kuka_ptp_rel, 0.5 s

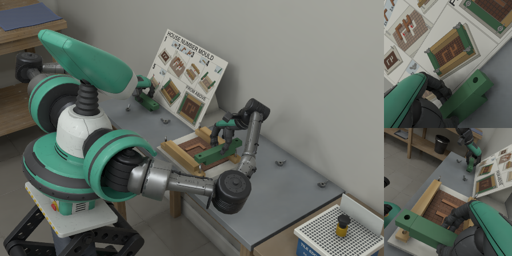R joints 82 43 -61 90 111 -87 -39, 488 -107 105, -25 1 -97, 2 100 0, 22, tips 16 27 125, 24 64 126, 6 64 125, -10 43 56, -22 42 51. L joints 65 94 -67 117 41 -43 44, 524 445 34, 19 26 -95, -98 2 -20, 23, tips 15 -27 124, 23 -65 125, 7 -65 125, -10 -43 56, -22 -42 51. Torso joints 182. Base. Camera -400 -1175 1089, 49 68 -55, 81 -59 0

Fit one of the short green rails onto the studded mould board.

R: PTP_REL {A1 -0.10, A2 -0.46, A3 -0.23, A4 -0.67, A5 -0.12, A6 -0.46, A7 -0.74}
R: GRIP(7.5)
L: PTP_REL {A1 -0.01, A2 -0.06, A3 0.00, A4 -0.07, A5 0.02, A6 0.00, A7 -0.04}
L: GRIP(8.4)
